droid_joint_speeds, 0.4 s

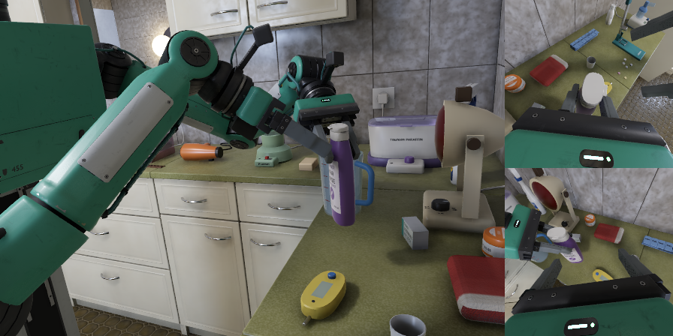R joints 55 14 -48 107 -147 81 28, 659 44 267, 64 45 -62, 58 -82 1, 110. L joints 49 36 -38 99 -108 68 -16, 692 139 221, 43 -64 -64, -84 -55 0, 37. Torso joints 663. Camera 823 -497 395, -42 86 -28, 91 41 -10

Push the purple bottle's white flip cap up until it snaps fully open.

[0.03, -0.10, -0.04, -0.20, -0.04, -0.11, -0.04, 0.00, 0.00, 0.00, 0.00, 0.03, -0.05, 0.00, 0.08, 1.00, 0.000]
